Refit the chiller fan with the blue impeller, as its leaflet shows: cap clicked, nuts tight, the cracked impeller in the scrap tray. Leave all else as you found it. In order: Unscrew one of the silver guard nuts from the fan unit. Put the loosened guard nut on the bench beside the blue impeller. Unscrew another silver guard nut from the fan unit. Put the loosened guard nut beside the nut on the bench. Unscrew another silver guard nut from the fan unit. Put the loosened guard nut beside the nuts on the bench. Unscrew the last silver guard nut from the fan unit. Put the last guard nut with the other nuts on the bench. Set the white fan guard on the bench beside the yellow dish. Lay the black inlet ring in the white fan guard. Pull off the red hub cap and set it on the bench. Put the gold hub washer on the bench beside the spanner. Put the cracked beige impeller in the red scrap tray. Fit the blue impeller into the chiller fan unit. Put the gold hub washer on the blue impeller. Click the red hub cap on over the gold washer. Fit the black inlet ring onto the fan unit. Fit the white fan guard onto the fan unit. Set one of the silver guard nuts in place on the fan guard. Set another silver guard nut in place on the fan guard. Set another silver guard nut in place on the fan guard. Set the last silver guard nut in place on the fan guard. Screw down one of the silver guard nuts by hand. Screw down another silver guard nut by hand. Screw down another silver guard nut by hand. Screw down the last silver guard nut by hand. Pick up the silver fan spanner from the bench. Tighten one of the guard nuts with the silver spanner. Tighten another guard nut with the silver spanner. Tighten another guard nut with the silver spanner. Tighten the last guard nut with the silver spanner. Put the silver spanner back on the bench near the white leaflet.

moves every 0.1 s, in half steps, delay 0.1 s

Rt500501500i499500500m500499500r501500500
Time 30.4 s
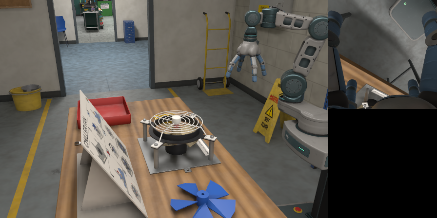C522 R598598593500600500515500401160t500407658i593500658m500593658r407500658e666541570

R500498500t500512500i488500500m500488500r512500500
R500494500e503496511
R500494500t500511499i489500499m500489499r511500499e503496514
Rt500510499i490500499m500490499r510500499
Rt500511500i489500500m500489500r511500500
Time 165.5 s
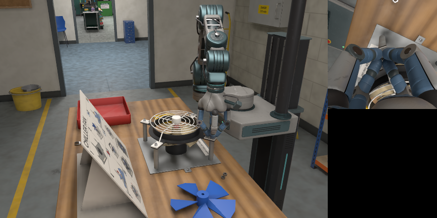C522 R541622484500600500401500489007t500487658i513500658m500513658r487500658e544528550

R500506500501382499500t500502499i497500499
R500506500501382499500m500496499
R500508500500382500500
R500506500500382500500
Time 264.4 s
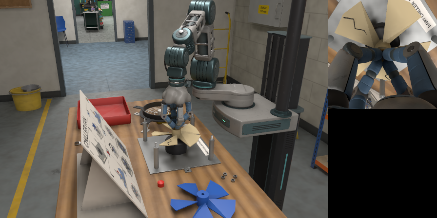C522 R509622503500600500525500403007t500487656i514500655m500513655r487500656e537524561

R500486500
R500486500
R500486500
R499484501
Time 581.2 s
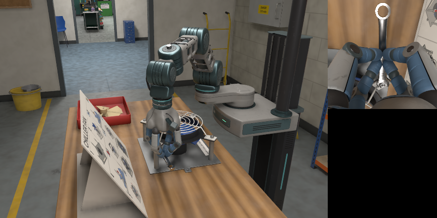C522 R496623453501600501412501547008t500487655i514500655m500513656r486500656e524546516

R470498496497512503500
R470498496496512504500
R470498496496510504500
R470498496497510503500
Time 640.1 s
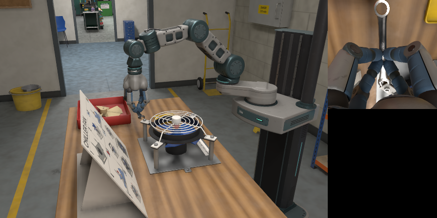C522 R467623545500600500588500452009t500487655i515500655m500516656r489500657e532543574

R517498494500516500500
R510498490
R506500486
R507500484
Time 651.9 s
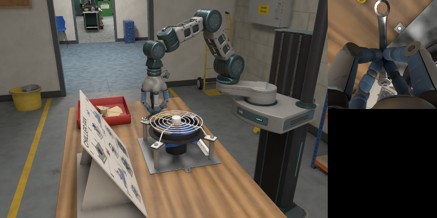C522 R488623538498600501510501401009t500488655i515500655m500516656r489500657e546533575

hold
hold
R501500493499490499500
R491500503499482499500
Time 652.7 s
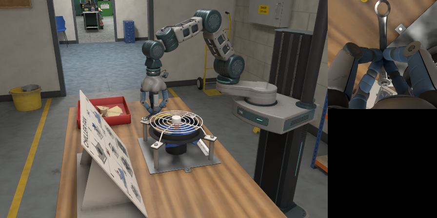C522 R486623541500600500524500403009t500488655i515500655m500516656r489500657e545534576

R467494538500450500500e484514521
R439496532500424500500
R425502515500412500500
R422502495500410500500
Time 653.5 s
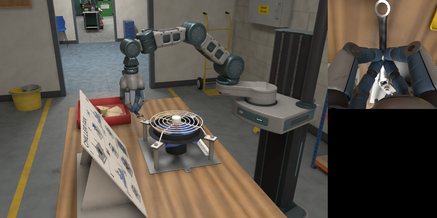C522 R463622543501600500596500471009t500488655i515500655m500516656r489500657e529546572

hold
R501498501
hold
R507500499501506501500
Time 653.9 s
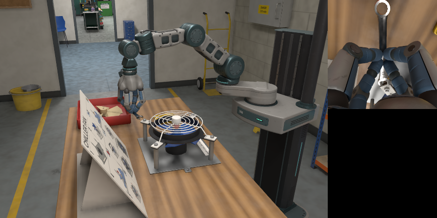C522 R462623542500600500597500474009t500488655i515500655m500516656r489500657e528548571

R521498499501518501500
R524498496500520500500
R517500494
R510500490
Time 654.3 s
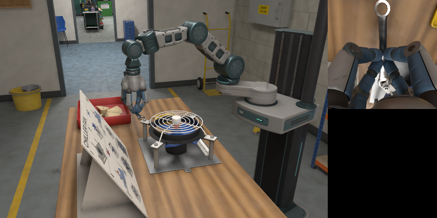C522 R466623542500600500593500464009t500488655i515500655m500516656r489500657e531545572

R510500487
R510498490
hold
hold
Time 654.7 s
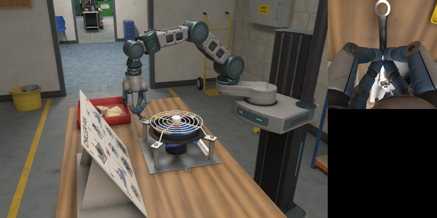C522 R467623541499600500593501463009t500488655i515500655m500516656r489500657e531545571

R501500499
R497500503
R501498499
R507500493
hold
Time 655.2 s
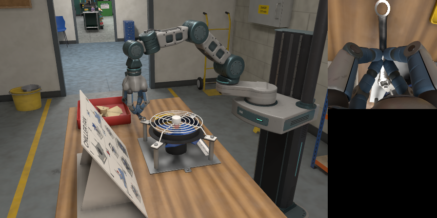C522 R467623541500600500593500464009t500488655i515500655m500516656r489500657e531545571

hold
hold
R504498493
R501498493
hold
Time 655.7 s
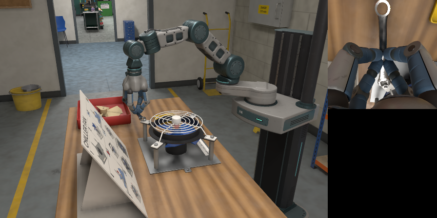C522 R467623541500600500593500463009t500488655i515500655m500516656r489500657e531545571

R500500492
hold
R500500489500498500500
R501498490
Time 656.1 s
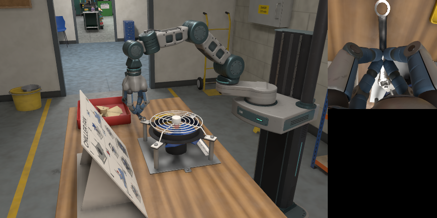C522 R467623540500600500593500464009t500488655i515500655m500516656r489500657e531545571

R500498497
R501500499
hold
R501494501
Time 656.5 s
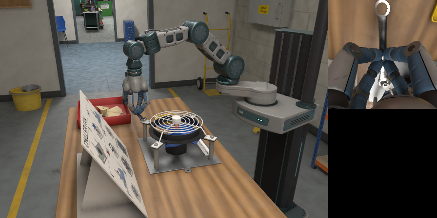C522 R468623539500600501594500465009t500488655i515500655m500516656r489500657e531545570

hold
hold
hold
R500504500
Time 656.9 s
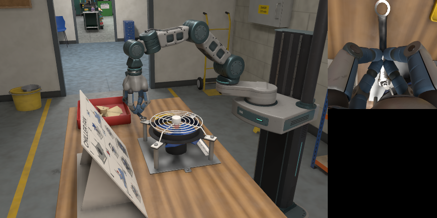C522 R468622539500600500594500465009t500488655i515500655m500516656r489500657e531544571

hold
R506504497500504500500
R511502497500508500500
R517502500500512500500
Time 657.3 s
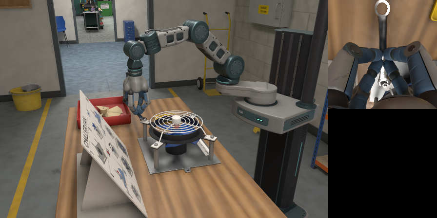C522 R468623539500600500592501462009t500488655i515500655m500516656r489500657e532544571

R525504503499518499500
R544502505500540497500e527484519
R564500505501564496500
R574500498503576497500
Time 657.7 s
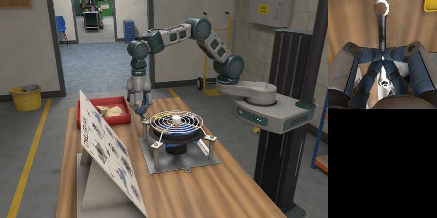C522 R474623541498600499578501437009t500487655i515500655m500516656r489500657e537540575

R575496485501574496500
R555496482500546494500
R535496482
R526498483500500494500
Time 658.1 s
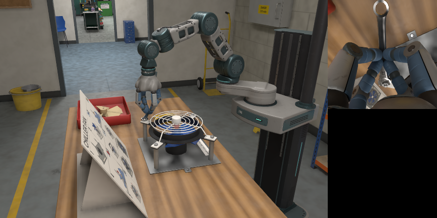C522 R481623541498600500550501414009t500487655i514500655m500516656r489500657e542536576

hold
hold
R526496483500498494500
R527496482500502494500
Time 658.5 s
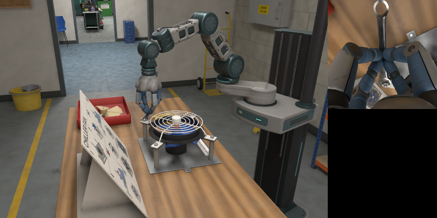C522 R481623541498600500549501413009t500487655i514500655m500516656r489500657e542536576

R528496480500504494500
R528498480499504496500
R528498480499504496500
R527502482499504496500
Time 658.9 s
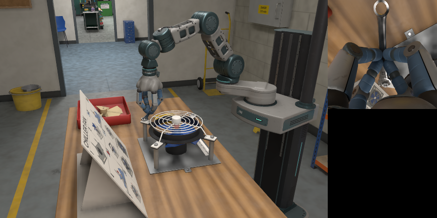C522 R482623541498600500544501410009t500487655i514500655m500516656r489500657e543536576

R528502480499504496500
R528502480499504496500
R527500479500504494500
R528500478500504494500
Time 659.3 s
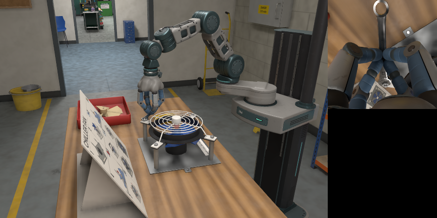C522 R483623541497600500539501408009t500487655i514500655m500516656r489500657e544535576

R528500478500506494500
R504498496500500500500
R501498499
hold
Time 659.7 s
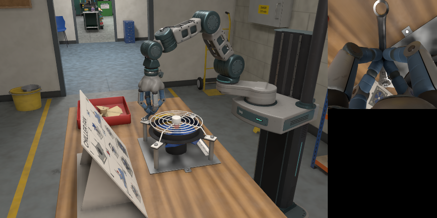C522 R484623541497600500537502407009t500487655i514500655m500516656r489500657e544535576

R504494496
R504494496
hold
hold
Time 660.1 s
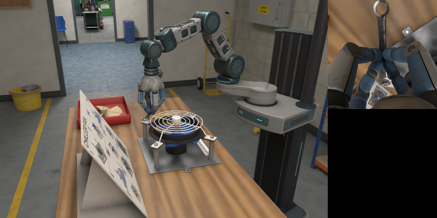C522 R483623541498600501537502407009t500487655i514500655m500516656r489500657e544535576

R503496497499496499500
R499494496497490497500
R494494500497484494500
R493494504497482497500
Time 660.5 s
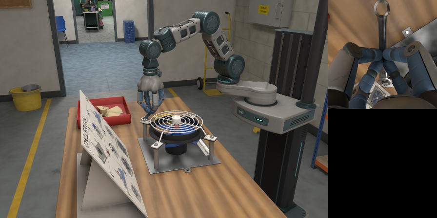C522 R483623541499600500540501409009t500488655i514500655m500516656r489500657e543535576

R493496513499482499500
R493496524500482500500
R494498523500484500500
hold
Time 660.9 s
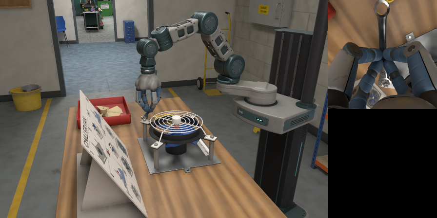C522 R481622544500600500551500414009t500488655i514500655m500516656r489500657e542536577

hold
R500504497
R500502500
R500496500500502500500
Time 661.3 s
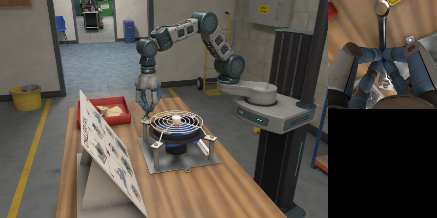C522 R481622545500600500553500415009t500488655i514500655m500516656r489500657e541536578

R497476503500510500500
R494460503500526500500
R489460506500562500500
R484470510499596499500
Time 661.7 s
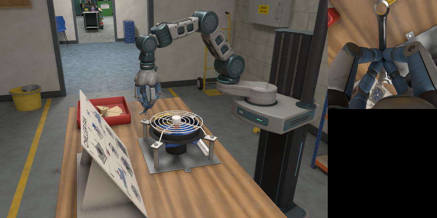C522 R479616545500600500532500405009t500488655i514500655m500516656r489500657e542535578

R482480513499612499500
R480486511500616500500
R482490510501616499500e489504497
R483494508501604499500
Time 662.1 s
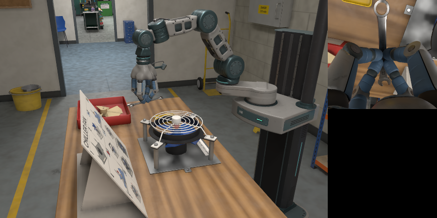C522 R476613547500600499460499408009t500488655i514500655m500516656r489500657e541534577

R489498508500562500500
hold
R501500499500502500500
hold
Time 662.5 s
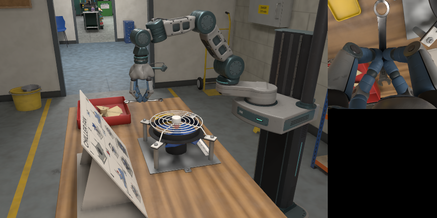C522 R474612549500600500429500430009t500488655i514500655m500516656r489500657e539535577

R500500500
B505500500
B517500500
R497502497500500500500 B532500499
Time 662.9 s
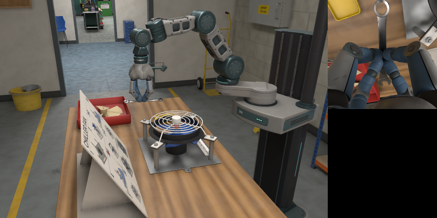C522 R472612547500600499429499430009t500488655i514500655m500516656r489500657e537535575

B544500498
B550500498
B549500498
B541500498
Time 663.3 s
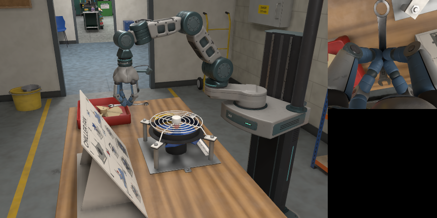C522 R456613536500600500429500430009t500488655i514500655m500516656r489500657e524535566

B528500499
B513500500
hold
hold
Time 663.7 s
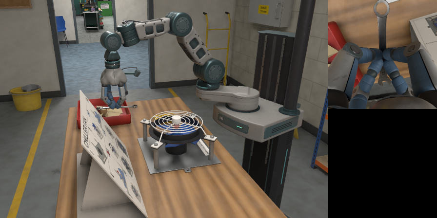C522 R447613531500600500429500430009t500488655i514500655m500516656r489500657e513535559

hold
hold
hold
hold
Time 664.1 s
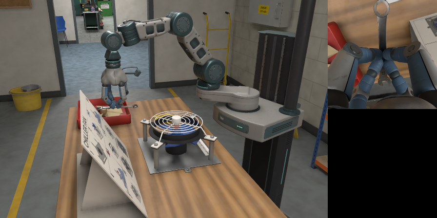C522 R448613531500600500429500430009t500488655i514500655m500516656r489500657e513535559

hold
hold
hold
R479510496
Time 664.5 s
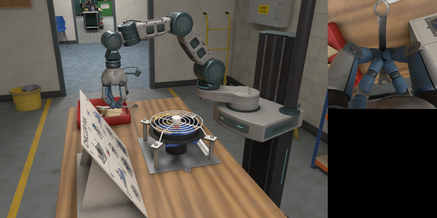C522 R448613531500600500429500430009t500488655i514500655m500516656r489500657e513535559

R455526488
R431552481
R420572475
R422586470
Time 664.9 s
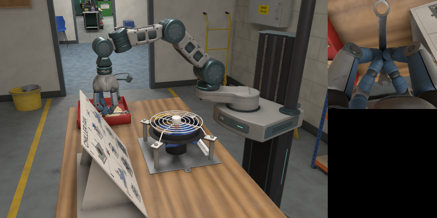C522 R437620528501600500429500430009t500488655i514500655m500516656r489500657e505541555

R432594468
R456592473
R478582480
R490560487
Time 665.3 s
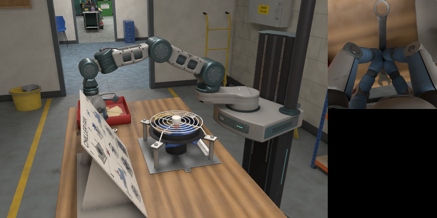C522 R425642522501600500429500430009t500488655i514500655m500516656r489500657e491561545

R496540496
R499520499
hold
hold
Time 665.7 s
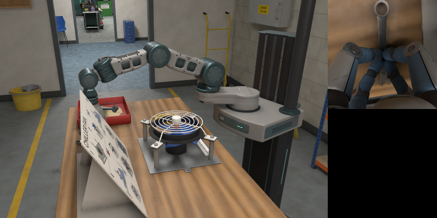C522 R424647521500600500429500430009t500488655i514500655m500516656r489500657e490564545

hold
Rt500509494i484500490m500480488r521500486
Rt500497499i498500497m500495495r504500495
Rt500483502i514500502m500512500r484500500
Rt500478503i520500503m500519501r477500501
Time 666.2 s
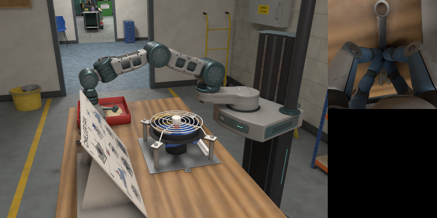C522 R424647521500600500429500430014t500483655i516500654m500517655r487500655e490563545

Rt500480503i521500504m500521503r475500502
Rt500491501i512500502m500512502r485500501
Ri504500500r495500500
Rm500500501
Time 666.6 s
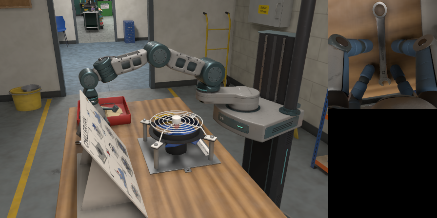C522 R424647521500600500429500430051t500465658i535500658m500535658r464500657e490563545

R500488503m500499500r501500500
R501466507
R508440520
R520416537e525448534
